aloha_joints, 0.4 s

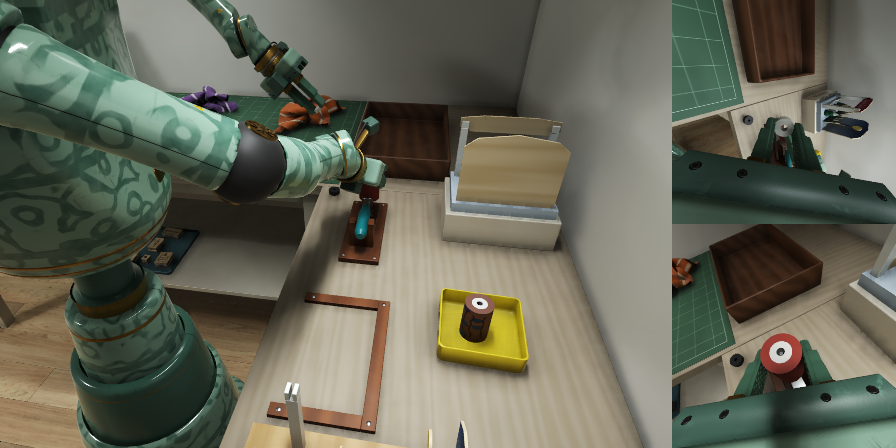R joints 59 -2 -96 56 43 -23 -143, 524 160 94, 46 63 -63, 81 -59 0, 43. L joints 84 81 -117 127 26 -39 151, 428 323 205, 69 -20 -70, 53 -51 67, 23. Torso joints 456. Base. Camera 333 -662 580, 11 80 -58, 99 -15 -2
[1.468, 1.411, -2.047, 2.210, 0.454, -0.681, 2.637, 0.21, 1.028, -0.042, -1.673, 0.970, 0.751, -0.398, -2.493, 0.39, 0.456, 0.000, 0.000, 0.000]

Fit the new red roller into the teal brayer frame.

[1.468, 1.411, -2.047, 2.209, 0.453, -0.680, 2.637, 0.17, 1.003, -0.082, -1.713, 0.864, 0.749, -0.308, -2.530, 0.32, 0.456, 0.000, 0.000, 0.000]
